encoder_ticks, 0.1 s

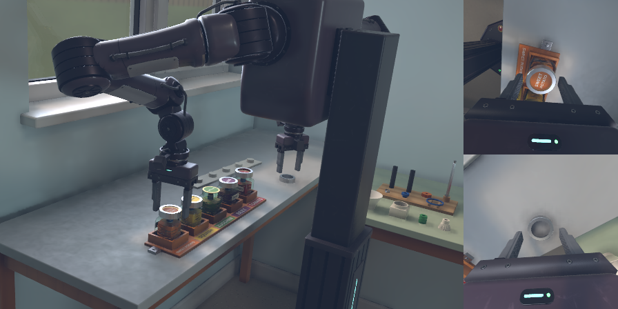R joints 80 102 -125 104 -46 -8 -63, 234 -512 866, 0 0 -100, -48 -88 0, 70. L joints 71 44 -109 127 -72 -29 89, 269 140 913, 0 0 -100, 99 15 0, 68. Torso joints 853. Base. Camera -394 1101 1421, 45 -84 -29, -87 -49 9
2962,3203,625,3230,1529,1959,1332,70,2860,2546,813,3495,1226,1713,3065,68,853,0,0,2048

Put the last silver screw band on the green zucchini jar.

2954,3184,610,3215,1553,1964,1336,70,2860,2545,813,3494,1226,1713,3066,68,853,0,0,2048
